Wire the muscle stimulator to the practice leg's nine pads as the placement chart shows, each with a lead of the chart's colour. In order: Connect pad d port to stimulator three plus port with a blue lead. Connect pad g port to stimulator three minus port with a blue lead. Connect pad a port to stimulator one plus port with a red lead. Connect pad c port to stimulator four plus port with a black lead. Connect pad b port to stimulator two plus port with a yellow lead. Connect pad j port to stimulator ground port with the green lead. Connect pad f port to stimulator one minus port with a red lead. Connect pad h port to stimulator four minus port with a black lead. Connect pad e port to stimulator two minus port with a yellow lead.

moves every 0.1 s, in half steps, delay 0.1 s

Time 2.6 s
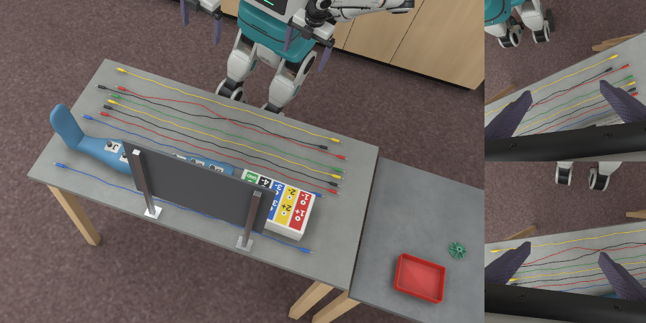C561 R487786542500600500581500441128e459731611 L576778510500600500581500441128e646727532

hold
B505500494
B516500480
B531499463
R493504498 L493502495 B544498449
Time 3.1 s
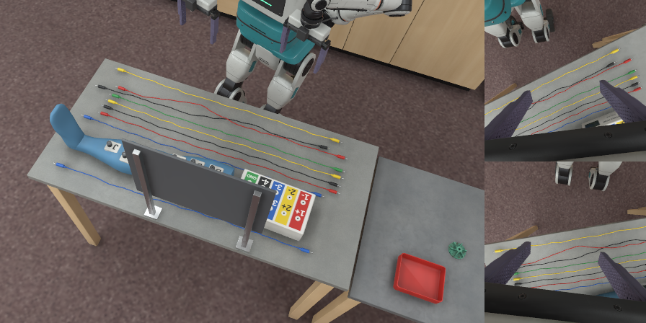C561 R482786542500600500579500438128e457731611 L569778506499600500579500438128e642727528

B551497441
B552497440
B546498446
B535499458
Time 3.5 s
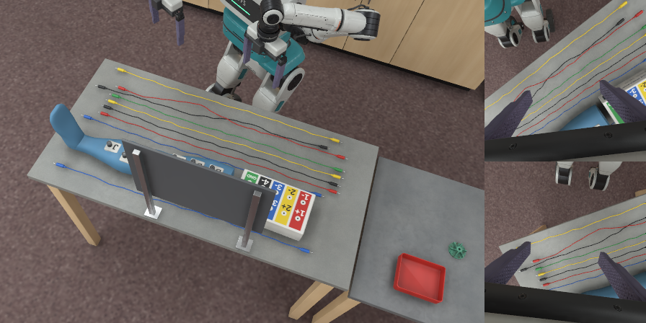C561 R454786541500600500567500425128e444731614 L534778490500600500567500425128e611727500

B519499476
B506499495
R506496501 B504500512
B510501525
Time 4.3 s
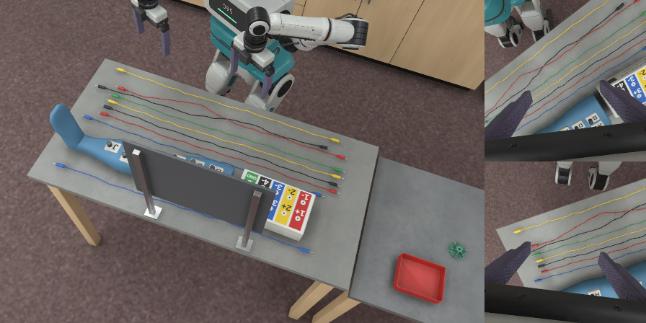C561 R446786524500600500572500430128e430731600 L529778479500600500572500430128e601727490

R500500497 L502500499 B536502571
B537503574
B538503575
B537503573
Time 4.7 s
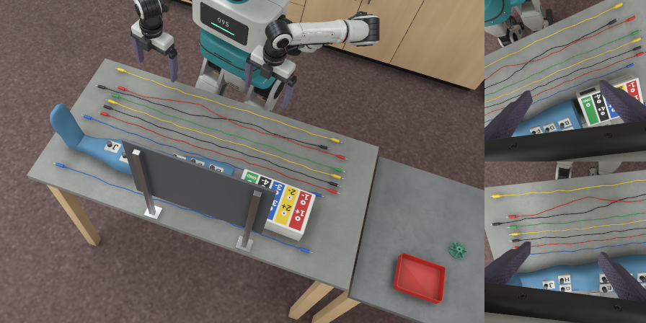C561 R454786490500600500587500450128e420731555 L546778467500600500587500450128e613727496

B534502568
B531501561
B526501552
B521501541
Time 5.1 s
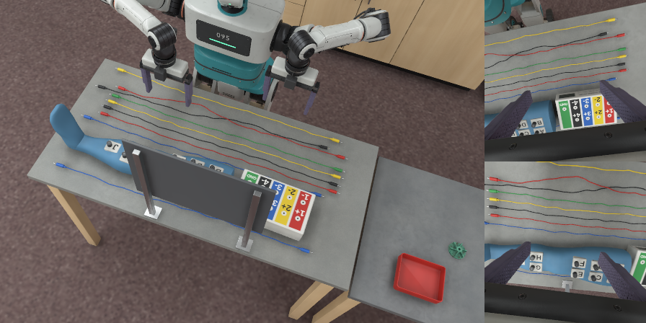C561 R465786467500600500594500466128e419731529 L559778460500600500594500466128e619727500

B515501529
L498500501 B508500516
R497500503
L497498503
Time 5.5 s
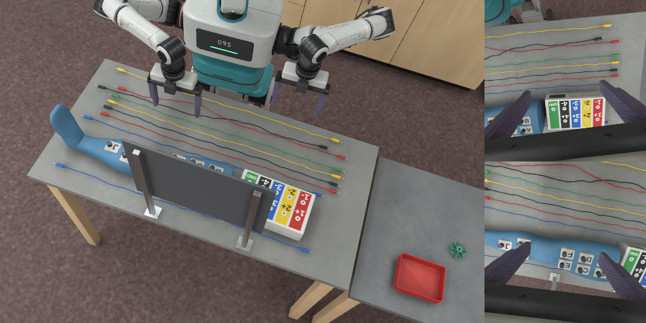C561 R470786458500600500596500473128e421731513 L565779458500600500596500473128e623727503

hold
R500500500
hold
hold
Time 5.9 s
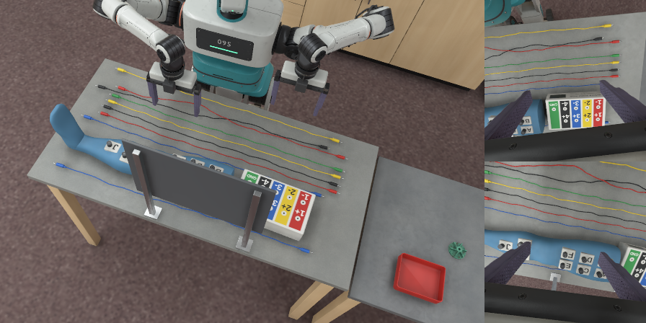C561 R470786459500600500596500473128e420731514 L564778459500600500596500473128e623727503

hold
L503500497500498500500
L512498490497494503500
L528496480493490504500
L544494472490484503500e522516518
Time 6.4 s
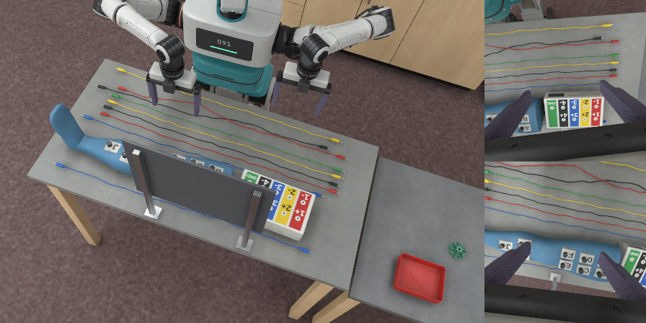C561 R470786459500600500596500473128e420731514 L567778456498600497597501477128e625729504

L558494463488478505500e527520524
L573496456487472506500e537530526
L589502453486468509500e543540527
L600508452485466510500e544548529
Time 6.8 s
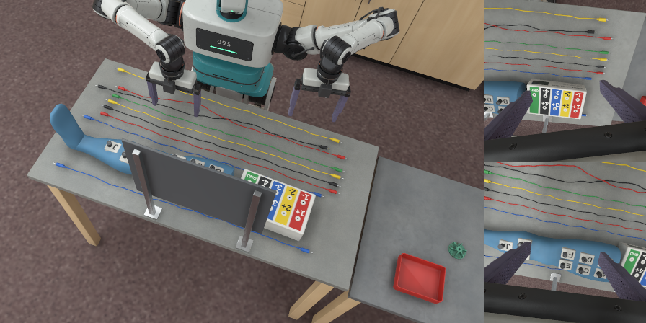C561 R470786459500600500596500473128e420731514 L583777447494599487600505497128e633736510

L610518451486464509500e544558526
L614530453488462507500e544568519
L613546454489462509500e540576511
L604560454492464506500e534580503
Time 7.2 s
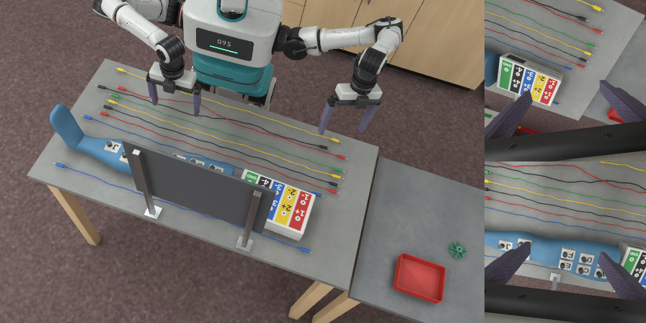C561 R470786459500600500596500473128e420731514 L604782438492597477597513520128e640746513

L593574455497468505500e525582493
L577584452498470504500e519586485
L558590450498474501500e510582471
L538590448502480499500e501576460
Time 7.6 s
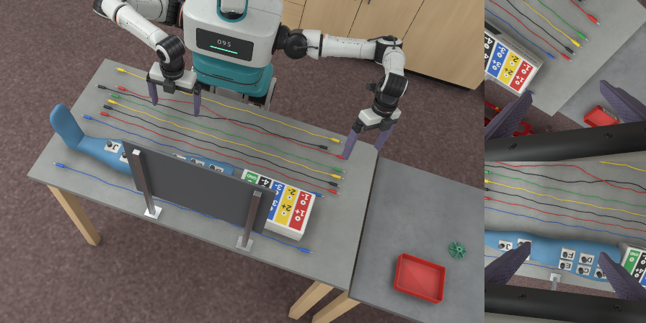C561 R470786459500600500596500473128e420731514 L624801426492596473588520543128e646769510

L520586445502484496500e491568451
Re502500499 L503580441501488492500e483562444
L491568438501494489500e477550441
L479550437499498486500e473534439
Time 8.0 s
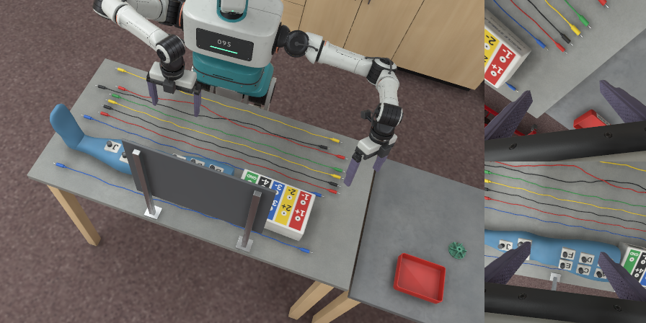C561 R470786459500600500596500473128e420731514 L625818413498596474585515551128e643783498

L475540441497498484500e471528446
L473524442496500483500e468518446
L473514448495502484500e469508450
L473504455493502485500e475502463
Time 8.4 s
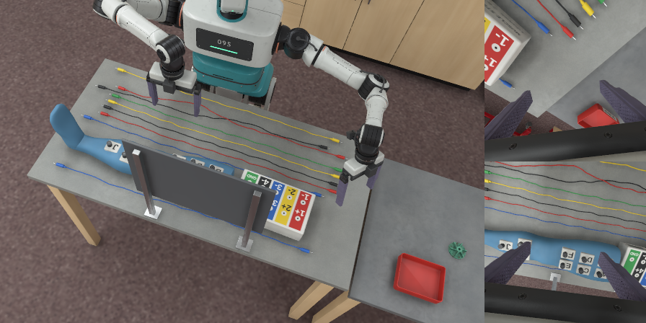C561 R470786459500600500596500473128e420731514 L620824402509596473586507551128e638787488

L480500462493502485500e479500471
L483496470495502488500e481500477
L488496479496502493500e487500485
L494496489e495500494
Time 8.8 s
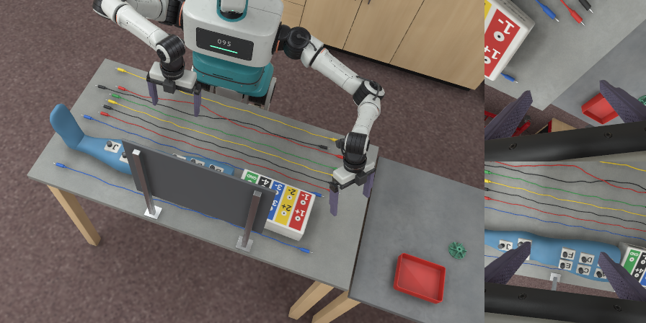C561 R470786459500600500596500473128e420731514 L615824395517593469587500549128e632787481

L497498497499500498500e499500498
hold
hold
R496500498500502500460 L500500500500500500460
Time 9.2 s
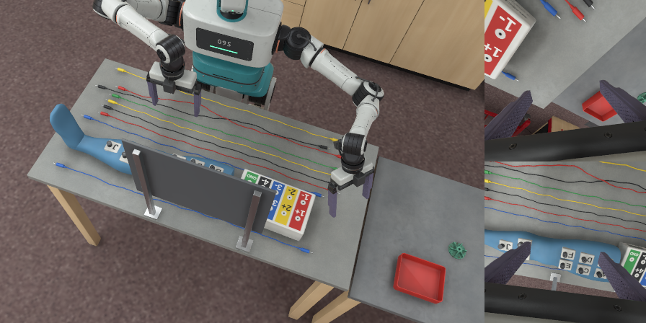C561 R470786459500600500596500473128e420731514 L615824394518593468587500549128e631787480

R472498494497514505460 L499492498500500500460
R443500490493526511460 L495480497500500500460
R422514486493532514500 L489472493
R411532483493534514460 L484470487500500500460
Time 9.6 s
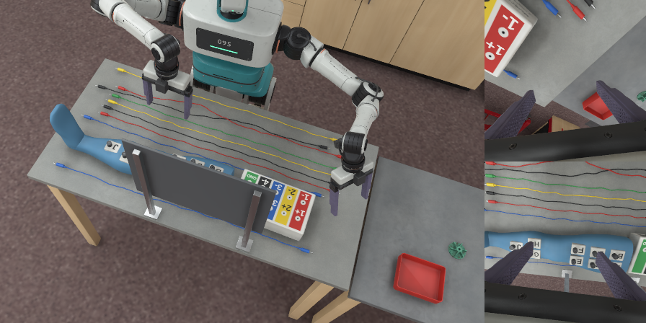C561 R462787457495600497592504460108e418731516 L614821393518593468587500549105e631787479

R407542481491534515460e473508517 L476470481500500500460
R408546482493534516460e477506516 L472470479500498500460
R409546484493534516460e479510509 L469474478499498498460
R411548483491534515460e479514506 L467478475499500498460
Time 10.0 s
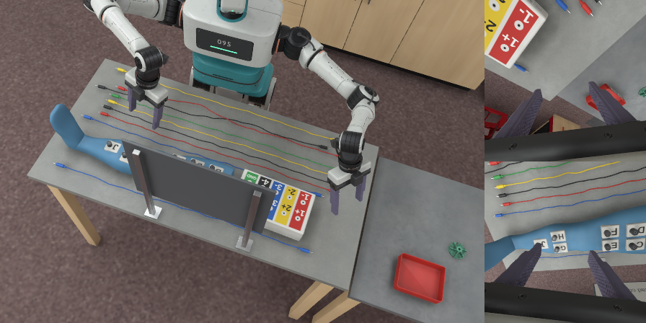C561 R441796453482598495577511437081e412733519 L609815389518593468587500550088e625785473

R411550483491534515460 L466480474500500500460
R411552483491534515471 L466480474500500500480
R412554484493534516500 L467482473
R414554483491536515500 L467484473
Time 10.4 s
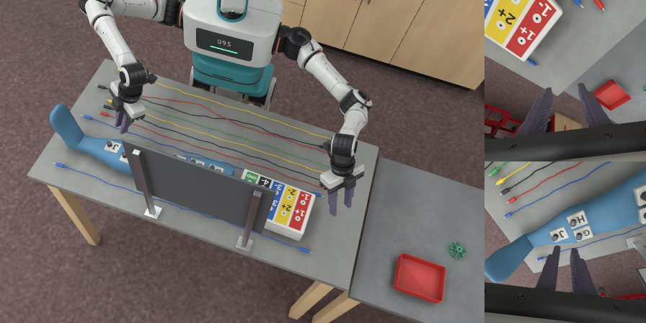C561 R419809449469595496554514417020e407738519 L600810383519593468587500550041e615782465

R414554483491536515500e483536486 L464488472
R414554483491534515500e483542483 L464490472
R415556484491534515500e484550480 L463490471
R415556484493534516500e489550478 L465492469
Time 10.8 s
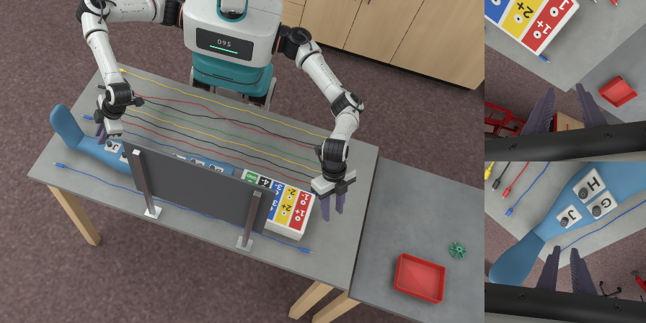C561 R402819446459591500531514406020e405744517 L594808378519593468587499550041e609779461

R415556484493534516500e494552477 L463494471497500500500
R416558483491534515500e495556475 L463498471
R418560485491534515500 L467504473
R420562485490534516500 L471508474
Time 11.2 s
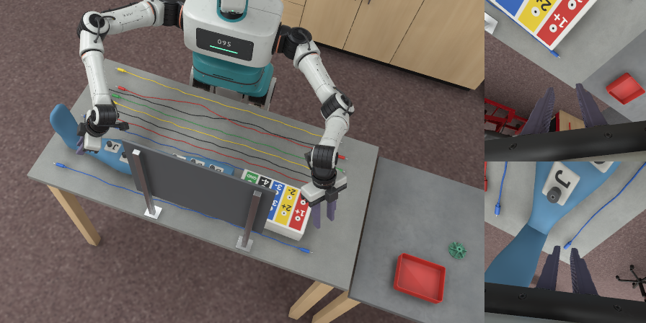C561 R381834443450586509500510401020e403759509 L585807371519593468587500550041e597776456

R425564484490532516500e516564463 L479512481
R429562486491532515500e522576461 L486512486
R446556490493530514500 L492514491
R467542494493526514500 L495514494
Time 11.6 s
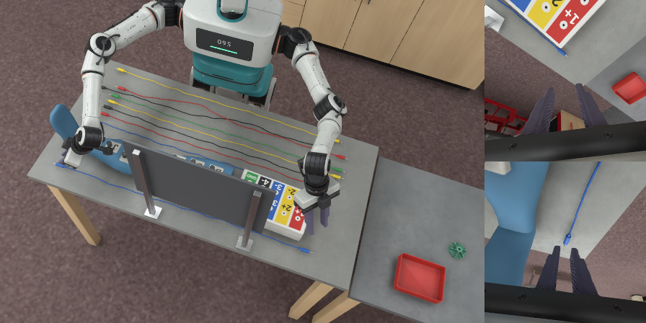C561 R367846441444581517477504403020e407770503 L581809367519593467587500550041e593775455

R485522494495514509500 L500510497
L500504500
R500500500
hold
